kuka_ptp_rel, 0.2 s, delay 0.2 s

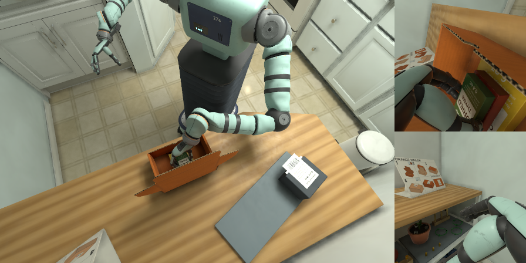R joints -21 63 19 133 73 -36 62, 403 -321 991, 36 65 -67, 93 -27 24, 81, tips 13 -10 103, 18 89 104, 3 90 105. L joints 52 44 -47 104 52 -88 43, 567 168 900, 26 38 -89, -82 57 0, 44, tips 14 -10 105, 18 -67 105, 4 -67 105. Torso joints 251. Base. Camera 701 310 1662, -33 -20 -92, -52 85 0

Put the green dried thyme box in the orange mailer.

R: PTP_REL {A1 -0.08, A2 -0.01, A3 0.06, A4 0.04, A5 0.02, A6 0.03, A7 -0.03}
L: PTP_REL {A1 0.10, A2 0.05, A3 0.08, A4 0.13, A5 0.21, A6 -0.23, A7 0.07}
L: GRIP(43.6)
L: SET_thumb({thumb_x 0.0, thumb_y 14.1, thumb_z 2.0})
L: SET_index({index_x 0.0, index_y -8.1, index_z 1.0})
L: SET_middle({middle_x 0.0, middle_y -6.1, middle_z 1.0})
